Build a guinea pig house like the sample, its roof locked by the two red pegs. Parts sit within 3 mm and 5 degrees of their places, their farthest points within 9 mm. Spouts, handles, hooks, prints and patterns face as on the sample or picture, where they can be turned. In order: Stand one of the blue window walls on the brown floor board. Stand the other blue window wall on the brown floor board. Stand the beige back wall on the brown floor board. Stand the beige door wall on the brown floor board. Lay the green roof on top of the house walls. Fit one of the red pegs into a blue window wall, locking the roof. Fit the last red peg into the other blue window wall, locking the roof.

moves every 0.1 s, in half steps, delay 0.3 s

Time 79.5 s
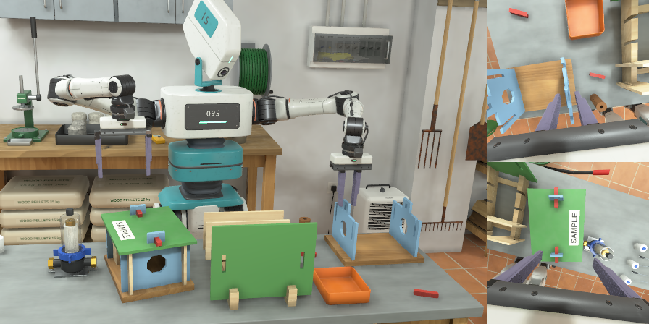C517 R417623622500600500404500471128e359569668 L594652660500600500401500483036e603580735

L403512469500552500500e477488446
L403514469500554500500
L403512469500554500500
L403512469501554502500
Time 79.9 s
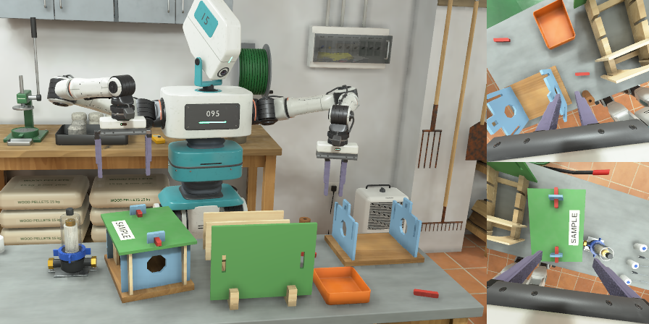C517 R417623622500600500404500471128e359569668 L579645655500600500401500513036e599576728

L403512469499554503500
L403514469498554501500e457496439
L404514471500554500500e450494438
L404512471500554500500
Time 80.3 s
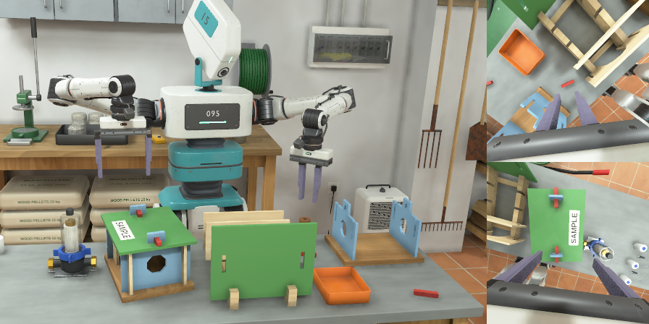C517 R417623622500600500404500471128e359569668 L558647648501600500414501552036e593574714

L405512468498552501500
L407512469498550501500
L417510473499546503500
L430508477499540503500e449504462
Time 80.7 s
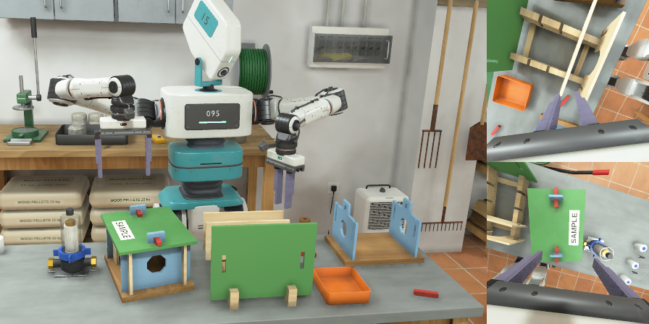C517 R417623622500600500404500471128e359569668 L537650642501600500442500582036e582574701

L447506483498530501500
L464504488500520500500
L481502494500510500500
hold
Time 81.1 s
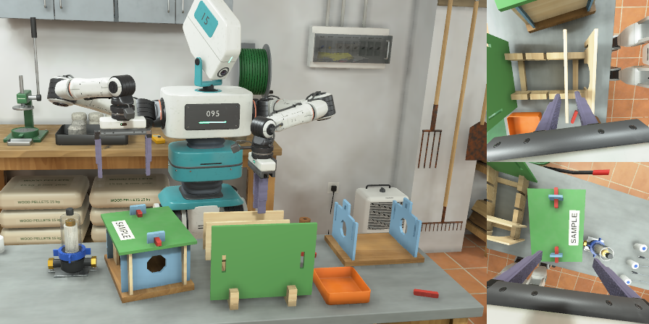C517 R417623622500600500404500471128e359569668 L518653636500600500474500597036e570577690

L500500500
hold
L500502500
L499520498
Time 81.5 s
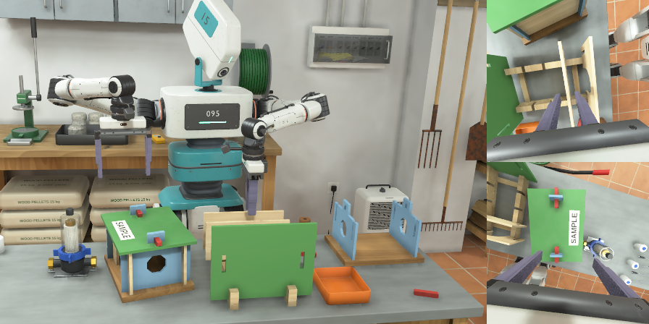C517 R417623622500600500404500471128e359569668 L513653634500600500483500599036e566577687

L501542497
L502556499
L500560500
L500554500
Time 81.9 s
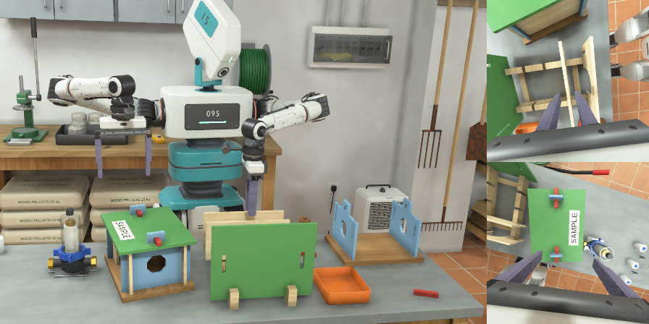C517 R417623622500600500404500471128e359569668 L513655634500600500483500599036e566578687

L500544500e498516496
L500528500
L500510500
hold
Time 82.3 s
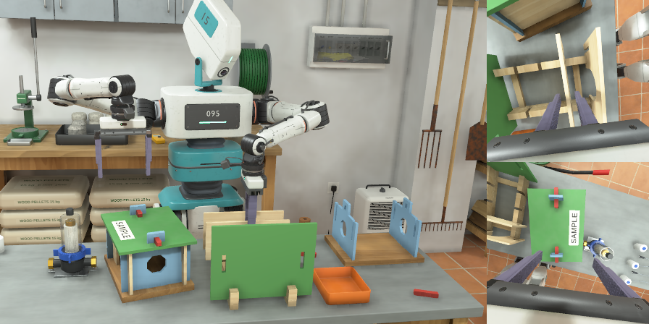C517 R417623622500600500404500471128e359569668 L513667634500600500483500599036e566585685

L500498500498500501464
hold
hold
hold
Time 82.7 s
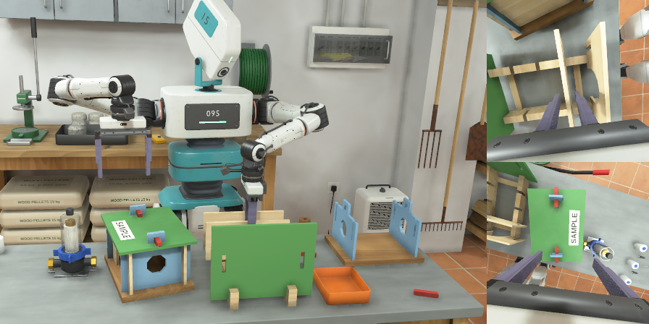C517 R417623622500600500404500471128e359569668 L513671634500600500483500599036e566585685

hold
hold
hold
hold
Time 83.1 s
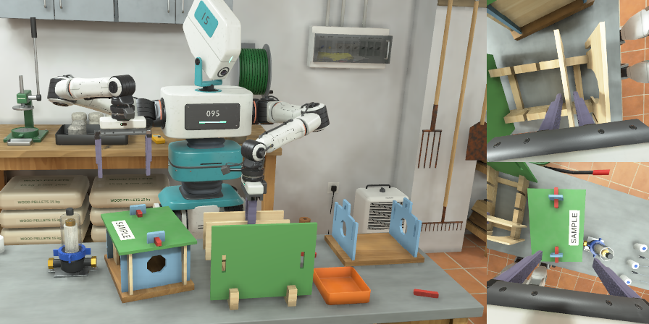C517 R417623622500600500404500471128e359569668 L513670634500600499483501599017e566585685

L500478500
L500454500
L504426498
L512412500
L540416506e525458525
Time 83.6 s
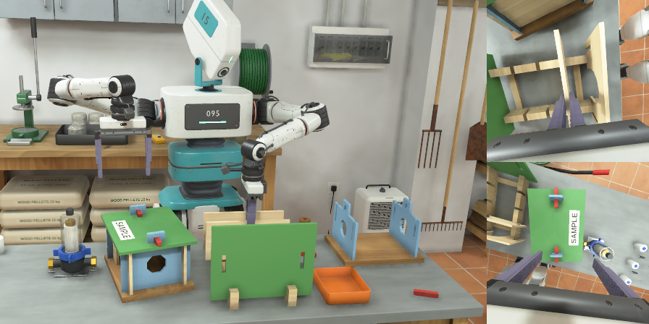C517 R417623622500600500404500471128e359569668 L513669634500600499483501599009e566585686

L569432512e544464538
L589448517e556476547
L599460518e558488551
L602468519502498499500e554494552
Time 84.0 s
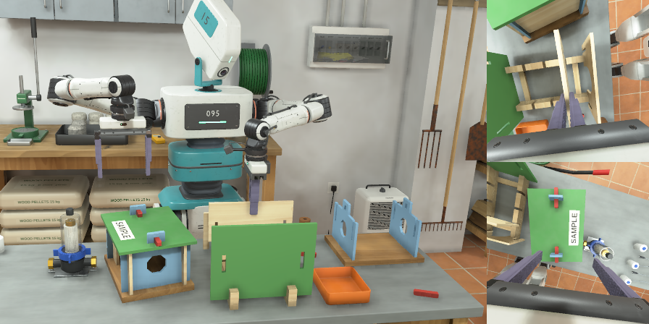C517 R417623622500600500404500471128e359569668 L515654634500600499483501599009e569577689

L602468519e549496551
L602468519e544494551
L603468516e540494551
L603468516e533498548
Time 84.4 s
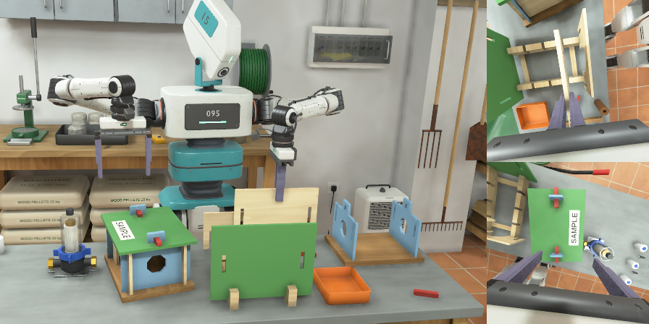C517 R417623622500600500404500471128e359569668 L535643638499600499483501599009e582574700

L601468517e530500545
L601466517e525498541
L602466519e520496537
L602468519
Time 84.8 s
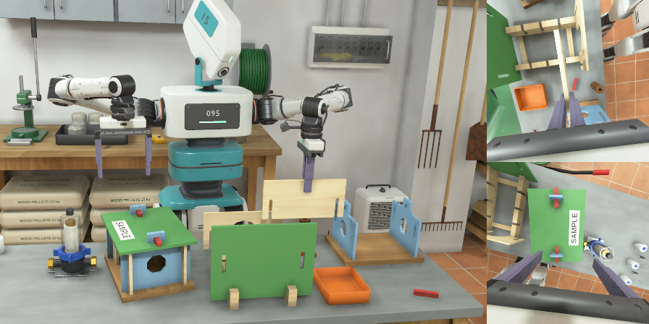C517 R417623622500600500404500471128e359569668 L560636642500600500483500598009e590573712

L603468516
L603474514
L604482511
L607496503e499500494
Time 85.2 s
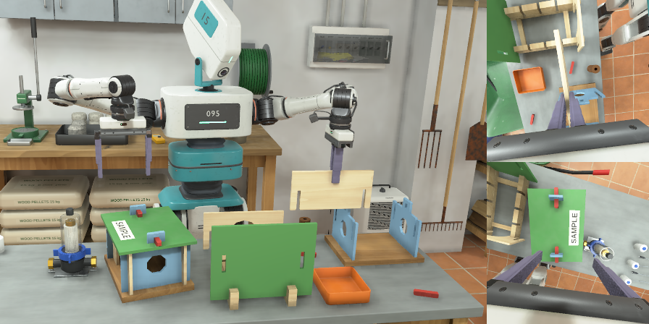C517 R417623622500600500404500471128e359569668 L582629647500600500483500598009e595573720

L605508495e493502479
L596518488e487506468
L586524487
L564520488
